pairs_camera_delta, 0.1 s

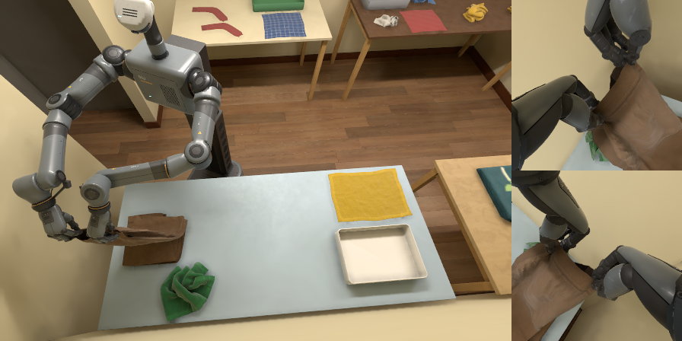R -672 225 918, 11 49 86, 29 82 -50, 0, tips 16 46 120, 24 54 124, 6 54 124, -13 50 121. L -556 239 932, 11 49 87, 32 -84 43, 1, tips 14 -35 124, 24 -51 125, 6 -54 127, -13 -48 121. Base. Camera 1329, 0 -47 -88

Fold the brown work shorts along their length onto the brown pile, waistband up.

R: position x=-4 y=-6 z=-12 rotation rx=-0.2 ry=+0.1 rz=+0.1 thumb thumb_x=+5 thumb_y=+22 thumb_z=-11 index index_x=-2 index_y=-17 index_z=-8 middle middle_x=+0 middle_y=-7 middle_z=-3 ring ring_x=+0 ring_y=+1 ring_z=+0 | L: position x=-4 y=-6 z=-12 rotation rx=-0.1 ry=+0.2 rz=+0.1 grip=-1 thumb thumb_x=+7 thumb_y=-36 thumb_z=-17 index index_x=-2 index_y=+22 index_z=-11 middle middle_x=+0 middle_y=+14 middle_z=-7 ring ring_x=+0 ring_y=+0 ring_z=+0 | base forward=+0 left=+0 turn_left=+0.0
